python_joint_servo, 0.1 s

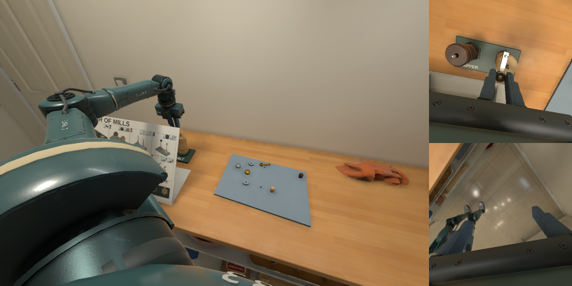R joints 135 4 110 77 41 83 110, 390 -546 1254, 0 0 -100, 0 -100 0, 110. L joints 85 90 -86 75 -92 79 16, 386 654 1059, 15 9 -98, 51 -86 0, 18. Torso joints 498. Base. Head 47 37. Camera 89 64 1440, 55 58 -60, 73 -68 0
right.servo_j([2.351, 0.070, 1.918, 1.349, 0.717, 1.444, 1.925])
right.gripper.move(0.110)
left.servo_j([1.477, 1.570, -1.506, 1.310, -1.611, 1.375, 0.276])
left.gripper.move(0.018)
torso.move(0.498)
base.move(0.000, 0.000, 0.000)
head.move(0.819, 0.645)

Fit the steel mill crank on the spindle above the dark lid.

left.servo_j([1.462, 1.609, -1.492, 1.202, -1.588, 1.375, 0.134])
left.gripper.move(0.010)
head.move(0.817, 0.645)
